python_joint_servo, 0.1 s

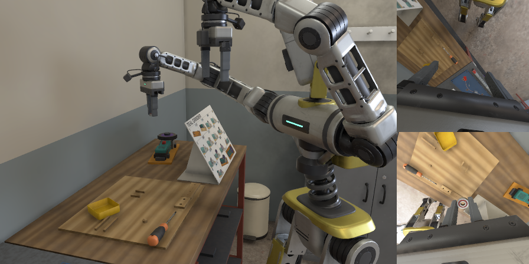R joints 135 64 -115 84 -74 107 8, 426 -419 340, 0 0 -100, 16 -99 0, 25. L joints 150 -6 -106 56 151 -107 63, 335 -67 504, 0 0 -100, 0 100 0, 110. Torso joints 467. Base. Camera 690 711 584, -35 -90 -27, -93 37 -1
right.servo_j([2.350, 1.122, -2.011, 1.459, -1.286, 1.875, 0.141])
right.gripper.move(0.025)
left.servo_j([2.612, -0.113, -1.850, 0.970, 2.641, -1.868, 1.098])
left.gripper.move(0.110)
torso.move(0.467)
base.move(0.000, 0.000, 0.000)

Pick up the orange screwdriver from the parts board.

right.servo_j([2.349, 1.120, -2.012, 1.458, -1.286, 1.876, 0.142])
right.gripper.move(0.000)
left.servo_j([2.612, -0.112, -1.850, 0.972, 2.641, -1.867, 1.098])
base.move(0.000, 0.000, -0.101)
